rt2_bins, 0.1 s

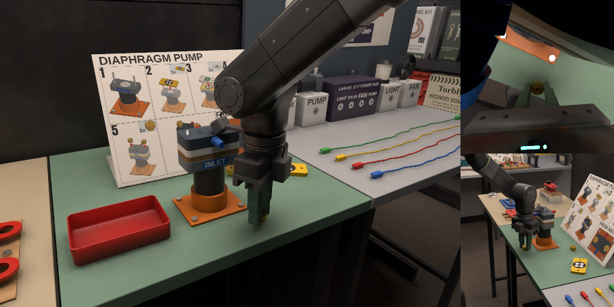R 246 422 30, 0 0 -100, 98 -22 0, 26. Camera -204 329 340, 87 29 -40, 32 -95 1

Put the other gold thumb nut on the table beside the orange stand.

0 128 128 126 128 128 128 255
